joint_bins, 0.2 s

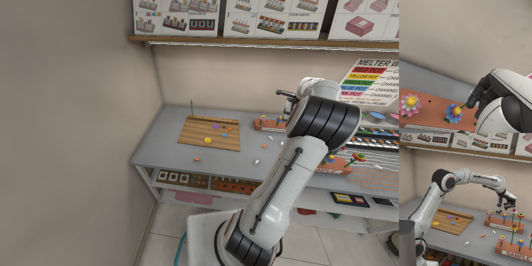R joints 42 27 80 -7 40 -17, 633 -471 162, 1 -3 -100, 80 -60 3, 30, tips 22 31 157, 23 102 158, 8 62 105, -14 57 94, -30 56 84. Torso joints 419. Base. Camera 22 145 689, 70 -8 -71, -12 -99 0

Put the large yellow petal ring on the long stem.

118 113 155 126 115 141 56 128 128 128 128 128 128 128 128 128 128 128 128 128 128 128 128 128 128 128
